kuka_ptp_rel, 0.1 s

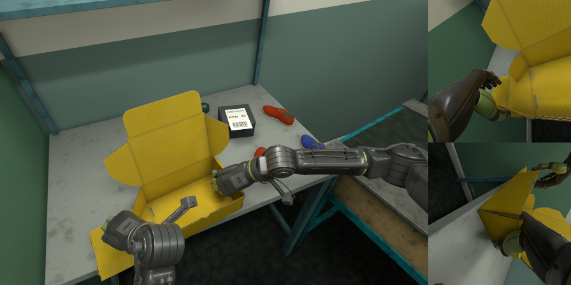R joints 63 35 -77 102 51 -46 -43, 542 -42 25, 70 -6 -72, -10 98 -17, 3, tips 14 35 124, 20 54 125, 2 52 124, -12 50 121, -28 51 109. L joints 22 22 -20 126 -7 -107 44, 471 245 67, 15 9 -98, -87 -45 -17, 68, tips 14 -5 124, 21 -87 125, 4 -89 125, -12 -89 122, -28 -91 108. Torso joints 359. Base. Camera 150 196 657, 63 -33 -71, -46 -89 1

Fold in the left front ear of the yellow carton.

R: GRIP(0.0)
L: PTP_REL {A1 1.71, A2 -0.79, A3 0.48, A4 -2.53, A5 2.47, A6 0.05, A7 -1.51}
L: GRIP(51.6)
L: SET_thumb({thumb_x -0.3, thumb_y 3.5, thumb_z -0.1})
L: SET_index({index_x 0.0, index_y -1.0, index_z -0.1})
